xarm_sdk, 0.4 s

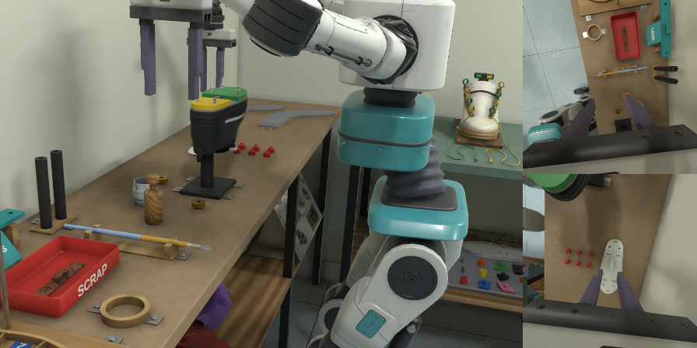R 548 -257 178, -1 0 -100, 100 1 -1, 34. L 392 362 291, 0 0 -100, 100 -1 0, 70. Base. Camera -19 1282 485, 24 -91 -32, -96 -27 4
right.set_servo_cartesian([548.0, -256.8, 177.9, -179.6, -0.3, 90.6])
right.set_gripper_position(225)
left.set_servo_cartesian([392.4, 362.1, 291.5, 179.9, 0.1, 89.3])
left.set_gripper_position(463)
base.move(0.0, 0.0, 0.0)

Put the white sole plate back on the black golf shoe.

right.set_servo_cartesian([557.6, -274.4, 70.7, -180.0, -0.1, 90.6])
left.set_servo_cartesian([392.4, 362.2, 291.3, 179.9, 0.2, 89.3])
